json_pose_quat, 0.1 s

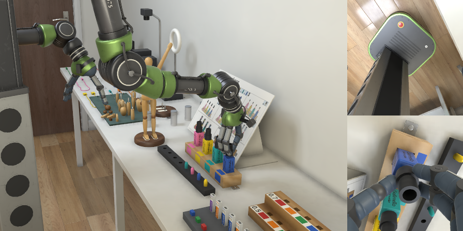R 530 -272 119, -7 0 -100, -99 -14 7, 15, tips 0 -16 145, 12 16 146, -12 16 146. L 236 160 243, 0 0 -100, 57 -82 0, 126, tips 0 75 145, 12 -74 147, -12 -74 147. Base. Camera -415 -1144 697, 59 73 -34, 78 -63 1
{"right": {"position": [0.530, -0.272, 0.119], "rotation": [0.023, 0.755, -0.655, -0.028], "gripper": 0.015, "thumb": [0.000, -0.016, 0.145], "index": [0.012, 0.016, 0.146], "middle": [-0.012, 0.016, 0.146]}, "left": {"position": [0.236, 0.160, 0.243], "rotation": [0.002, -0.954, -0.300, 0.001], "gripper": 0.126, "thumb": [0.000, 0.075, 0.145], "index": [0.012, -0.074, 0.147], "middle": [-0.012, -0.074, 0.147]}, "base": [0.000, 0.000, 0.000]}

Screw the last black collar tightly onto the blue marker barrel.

{"right": {"position": [0.531, -0.271, 0.118], "rotation": [0.019, 0.717, -0.696, -0.024], "gripper": 0.001, "thumb": [0.000, -0.002, 0.140], "index": [0.012, 0.005, 0.142], "middle": [-0.012, 0.005, 0.142]}}
